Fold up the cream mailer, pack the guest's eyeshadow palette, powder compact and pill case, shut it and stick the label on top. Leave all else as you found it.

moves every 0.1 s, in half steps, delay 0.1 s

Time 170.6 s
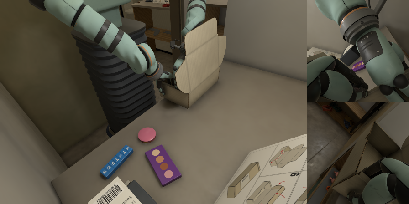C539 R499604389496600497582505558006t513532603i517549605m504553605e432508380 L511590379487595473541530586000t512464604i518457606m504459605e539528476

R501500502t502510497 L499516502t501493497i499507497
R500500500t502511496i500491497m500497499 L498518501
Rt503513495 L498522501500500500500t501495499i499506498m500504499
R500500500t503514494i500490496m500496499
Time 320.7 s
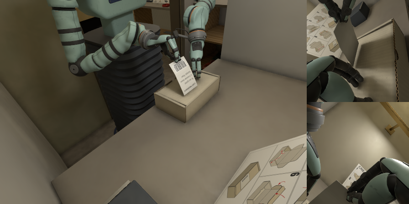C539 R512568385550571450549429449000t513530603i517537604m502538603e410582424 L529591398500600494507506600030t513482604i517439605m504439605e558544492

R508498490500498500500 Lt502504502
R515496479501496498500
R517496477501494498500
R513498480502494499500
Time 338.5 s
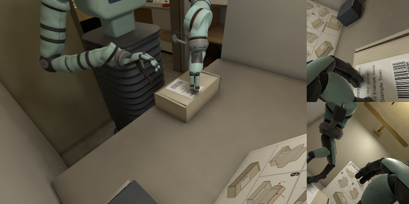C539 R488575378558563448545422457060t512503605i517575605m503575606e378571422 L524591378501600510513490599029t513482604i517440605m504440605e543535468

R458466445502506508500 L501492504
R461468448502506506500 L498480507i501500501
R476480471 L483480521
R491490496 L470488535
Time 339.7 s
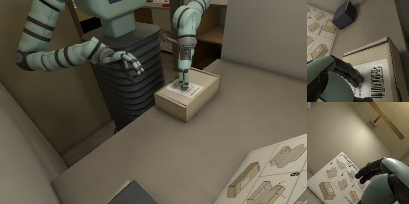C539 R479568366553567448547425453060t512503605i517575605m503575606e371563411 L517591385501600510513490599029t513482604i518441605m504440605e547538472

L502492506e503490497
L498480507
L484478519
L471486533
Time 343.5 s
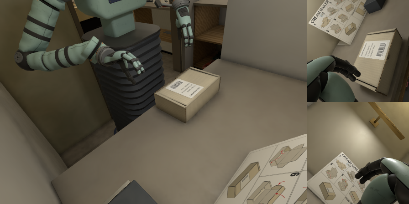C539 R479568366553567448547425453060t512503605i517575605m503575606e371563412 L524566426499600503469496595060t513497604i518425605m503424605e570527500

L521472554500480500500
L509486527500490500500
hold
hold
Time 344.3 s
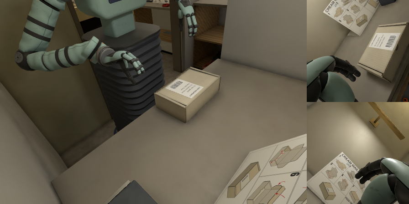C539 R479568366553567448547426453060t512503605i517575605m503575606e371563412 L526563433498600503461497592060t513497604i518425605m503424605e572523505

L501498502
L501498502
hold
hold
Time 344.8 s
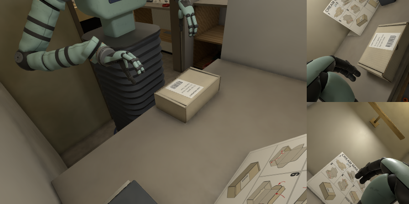C539 R479568366553567448547426453060t512503605i517575605m503575606e371563412 L527563433498600503461497592060t513497604i518425605m503424605e572523505

done
